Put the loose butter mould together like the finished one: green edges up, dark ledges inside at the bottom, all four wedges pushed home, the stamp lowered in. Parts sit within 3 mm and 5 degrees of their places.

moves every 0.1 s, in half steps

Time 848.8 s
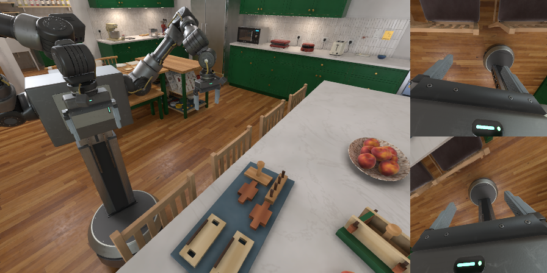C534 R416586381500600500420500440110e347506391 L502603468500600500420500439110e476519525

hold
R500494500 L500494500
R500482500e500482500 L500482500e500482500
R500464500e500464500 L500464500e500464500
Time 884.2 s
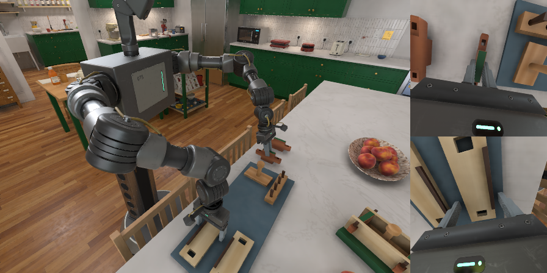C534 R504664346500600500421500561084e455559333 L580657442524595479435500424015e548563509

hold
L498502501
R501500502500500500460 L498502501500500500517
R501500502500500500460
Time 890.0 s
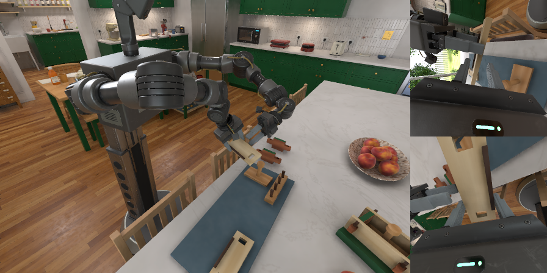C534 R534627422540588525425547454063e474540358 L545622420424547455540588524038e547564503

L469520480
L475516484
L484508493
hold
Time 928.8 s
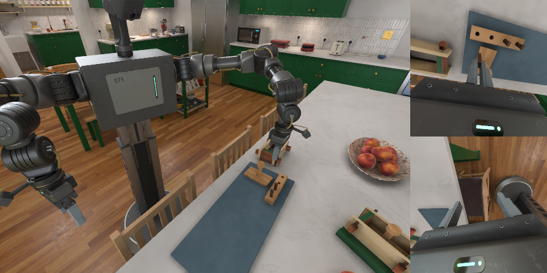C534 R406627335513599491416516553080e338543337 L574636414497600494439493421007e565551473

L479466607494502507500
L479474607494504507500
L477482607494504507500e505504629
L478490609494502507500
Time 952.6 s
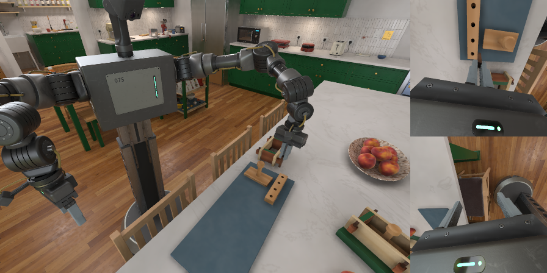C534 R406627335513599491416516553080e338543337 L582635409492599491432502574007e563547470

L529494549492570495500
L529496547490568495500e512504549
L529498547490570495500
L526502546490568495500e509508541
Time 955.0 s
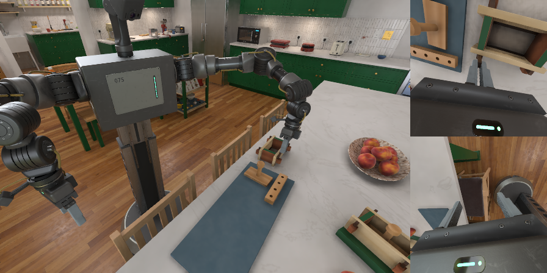C534 R406627335513599491416516553080e339543337 L592646434486598484563521575007e569557494

hold
L504504505501500497500
L503504501506500493500
L499506498515500488500e500504477
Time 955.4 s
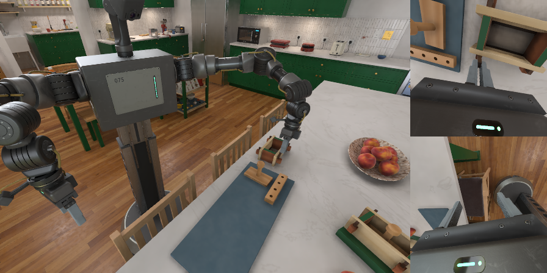C534 R406627336513599491416516553080e338543337 L593647434488598485563519575007e569557493

L495506493520500484500
L490508491523500482500
L493506492518500485500
hold
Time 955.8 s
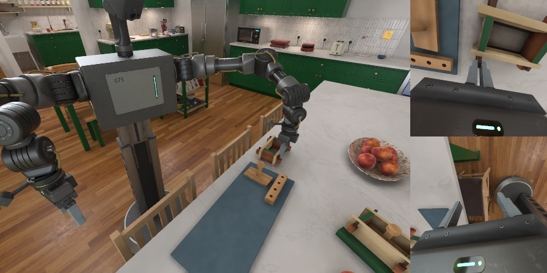C534 R406627335513599491416516553080e339543337 L591648433500600500564500577007e568556485

hold
hold
L498514501
L497528499
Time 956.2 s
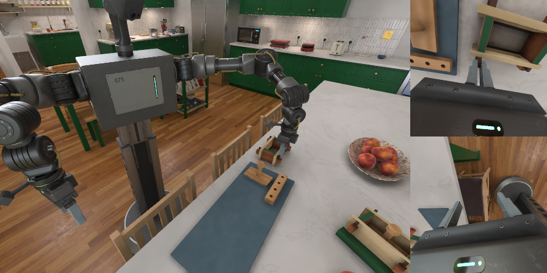C534 R406627336513599491416516553080e339543337 L591650433500600500564500577007e568557485

L497534499
L500528500
L500520500
L499516503
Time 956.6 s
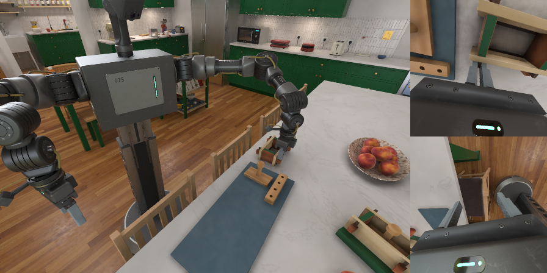C534 R406627335513599491416516553080e339543337 L591655433500600500564500577007e569560484

hold
L500506500500500500516
hold
hold
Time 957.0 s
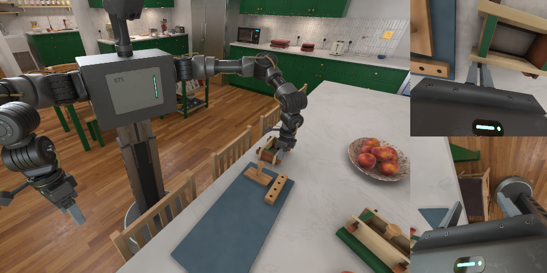C534 R406627335514599491416516553080e339543337 L591656433500600500564500577015e569560484

hold
hold
hold
hold
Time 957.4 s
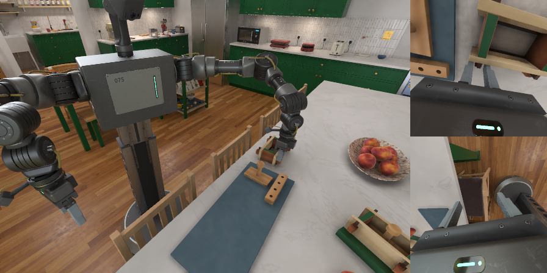C534 R406627335513599491416516553080e339543337 L591656433500600500564500577023e569561484

hold
hold
L500482500
L498460501500500500531
L492436497
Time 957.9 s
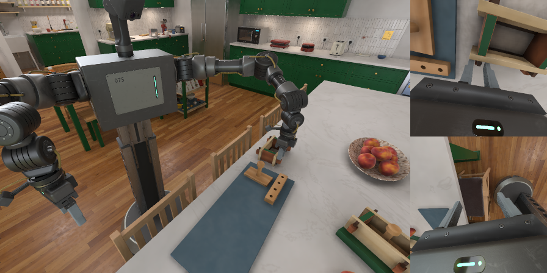C534 R406627335513599491416516553080e339543337 L591653433500600500564500577023e569559485

L483422489
L461418470
L436426452502502499500e489452476
L416444438e484448457
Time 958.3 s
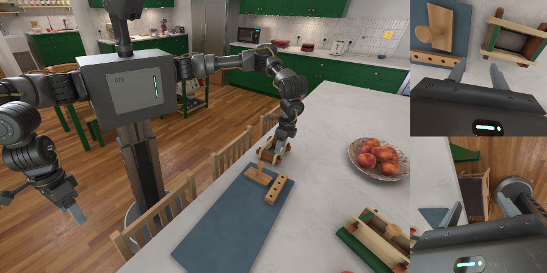C534 R406627336513599491416516553080e339543337 L584638428500600499564500577054e567551484

L408464434e482458447
L408486434501502502500e483478444
L417504440
L438518455
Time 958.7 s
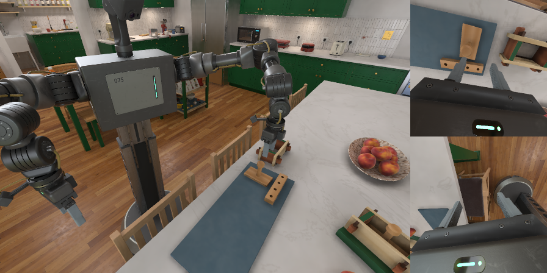C534 R406627335513599491416516553080e339543337 L566633415500600500565500576054e564545473

L462524474
L483518489
L495508498
hold
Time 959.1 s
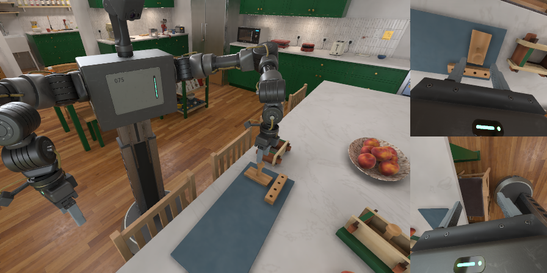C534 R406627335513599491416516553080e339543337 L561637411500600500565500576054e563547469

hold
hold
L501514497500502500500
L501526497
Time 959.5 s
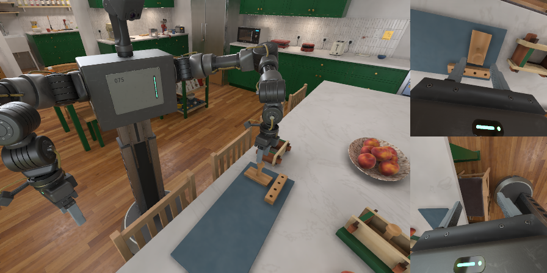C534 R406627335513599491416516553080e339543337 L561638411500600500565500576054e563548469

L501536497500502500500
L501538497
L500536500
L500530500
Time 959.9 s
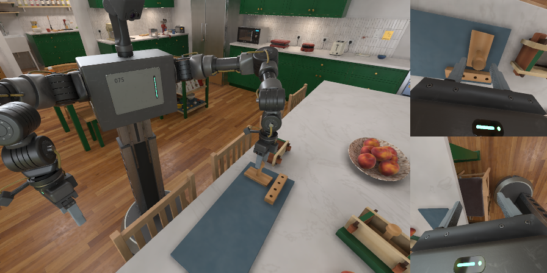C534 R406627335513599491416516553080e338543337 L561644411500600500566500575054e563552467

L501518502
hold
hold
L498498501500500500460
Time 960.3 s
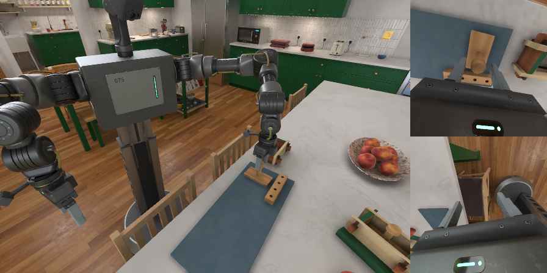C534 R406627335513599491416516553080e338543337 L561647411500600500566500575054e564554467

L498500501500500500460
L499500498500500500460
L500500500500500500460
L500500500500500500469
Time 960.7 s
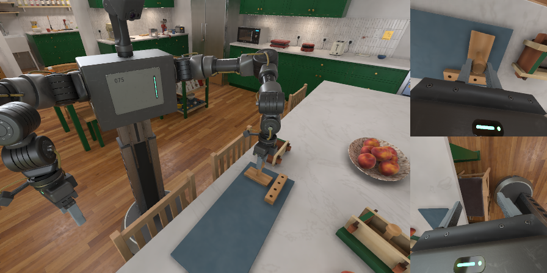C534 R406627335513599491416516553080e338543337 L561647411500600500566500575031e564554467

hold
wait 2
L500482500
L501464502500498500500
L505444509500478500500
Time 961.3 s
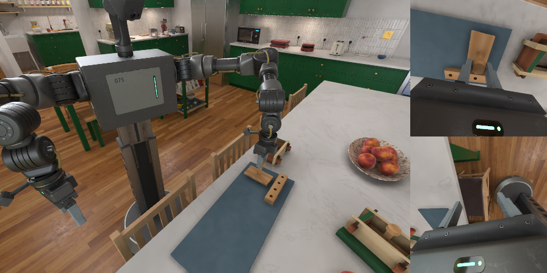C534 R406627335513599491416516553080e338543337 L561644411500600500566500575030e564552467

L512434519500456500500
L523428536500442500500e503452546
L535430553500436500500e503448557
L545438568500432500500e503452570
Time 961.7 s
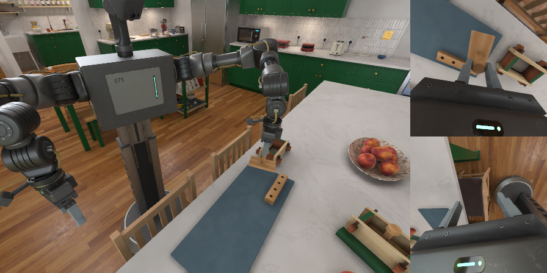C534 R406627335513599491416516553080e339543337 L564632416500600500540500592030e564543476

L551448577501432502500e503464574
L555456582501432502500e504478578
L556464584502434499500e504490578
L558476585502434499500e501492570
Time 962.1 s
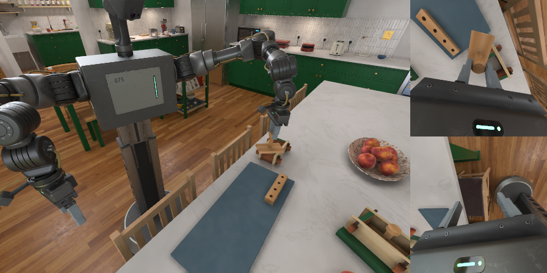C534 R406627335513599491416516553080e338543337 L576621433500600499488501599030e565539492

L558488585502432499500e500498566
L555502582500432500500e502512566
L548516574500434500500e504524556
L539534558500436500500
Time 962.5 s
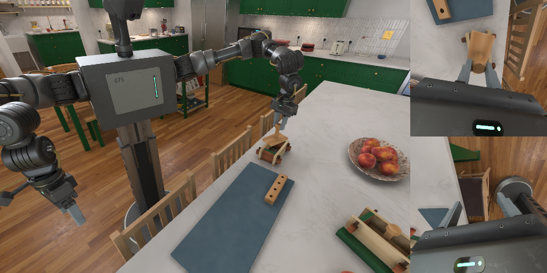C534 R406627335513599491416516553080e338543337 L587621449500600499444500583030e566540505

L526548539502442499500
L512550519502462499500
L504542505500484500500
L499524498
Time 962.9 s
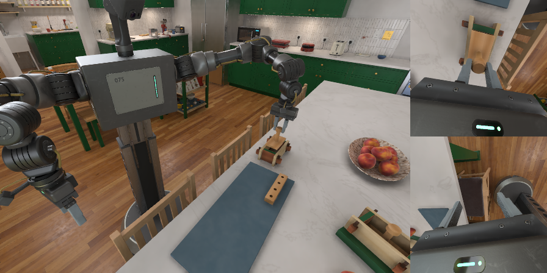C534 R406627335513599491416516553080e339543337 L591631454500600500423500564030e567546508

hold
hold
L501500502500500500500
L500500500
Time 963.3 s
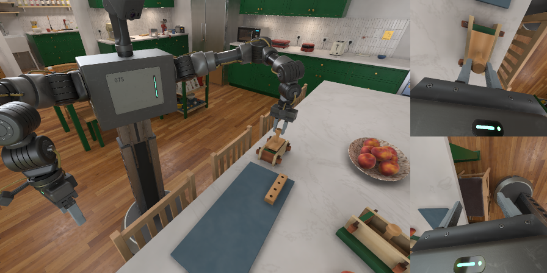C534 R406627335513599491416516553080e339543337 L591632454500600500423500564030e567547508

L500504500
L498510501
L499514503501502497500
L499514503
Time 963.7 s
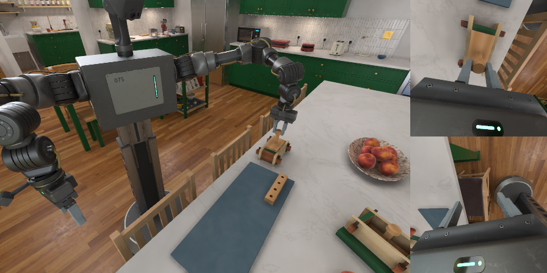C534 R406627335513599491416516553080e339543337 L591634455500600500423500564030e567548508

L500510500
hold
hold
hold
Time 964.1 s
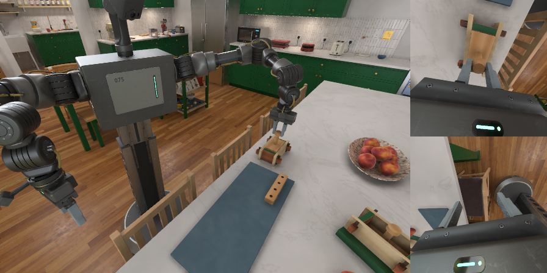C534 R406627335513599491416516553080e339543337 L591635455501600500423500564030e567548508

L498518501
L498536501
L501552502
L500554500
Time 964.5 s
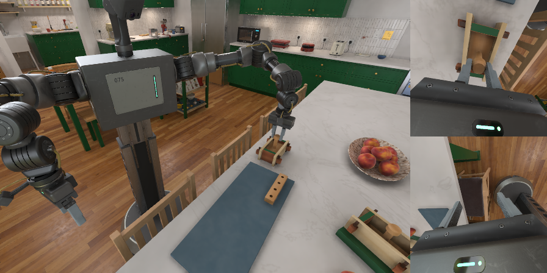C534 R406627335513599491416516553080e339543337 L591643455501600501423500564030e568551507

L500544500
L500530500500500500523
hold
hold
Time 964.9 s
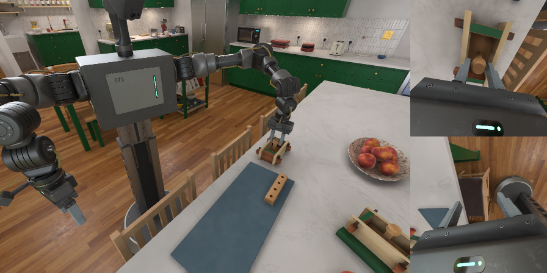C534 R406627335513599491416516553080e339543337 L591648455501600501423500564045e568554506

hold
hold
hold
hold
L498500501
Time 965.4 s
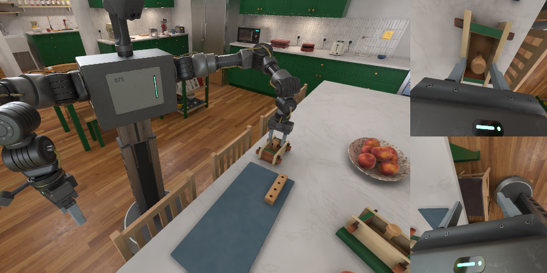C534 R406627335513599491416516553080e339543337 L591648455501600501423500564053e568554506

hold
hold
hold
L500482500
L501464502
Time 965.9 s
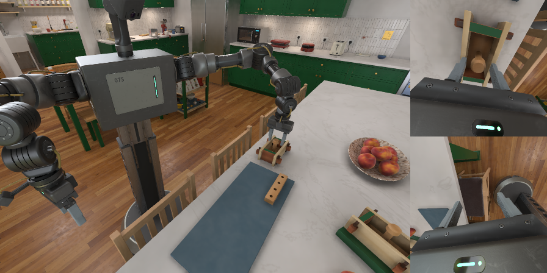C534 R406627335513599491416516553080e339543337 L591647455501600501423500564053e568554506

L505442507
L511428517
L528422539
L543426563
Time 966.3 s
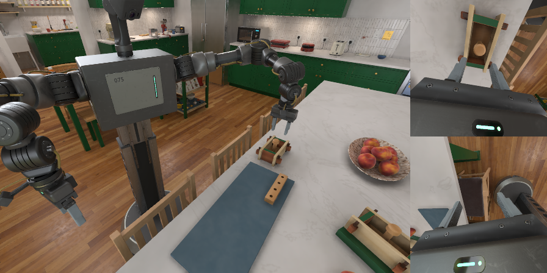C534 R406627335513599491416516553080e339543337 L594632460501600500423500564053e567550511

L549438573
L548450574
L537466558
L528476541
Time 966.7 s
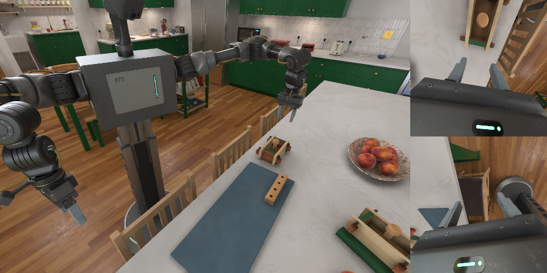C534 R406627336513599491416516553080e339543337 L602623472500600500423500564053e565546519

L514488520
hold
hold
hold
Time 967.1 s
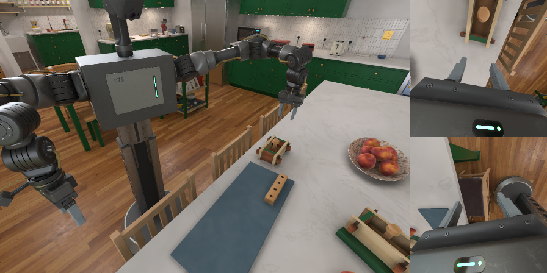C534 R406627335513599491416516553080e339543337 L604622475501600500423500564053e565545519

hold
hold
hold
hold
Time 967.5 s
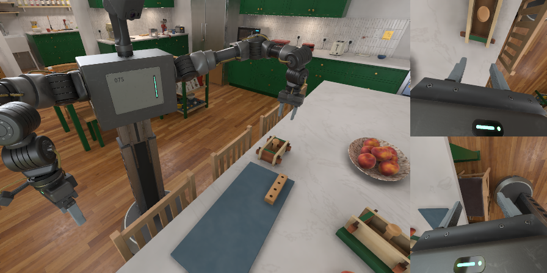C534 R406627335513599491416516553080e339543337 L604622475501600501423500564053e565545519

hold
hold
hold
hold
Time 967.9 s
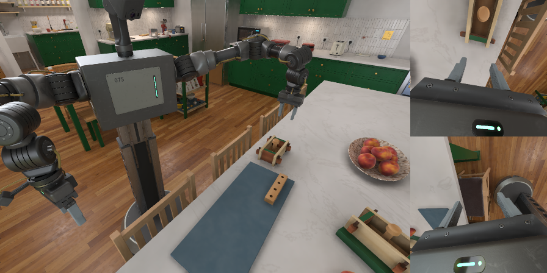C534 R406627335513599491416516553080e339543337 L604622475501600501423500564053e565545519

done
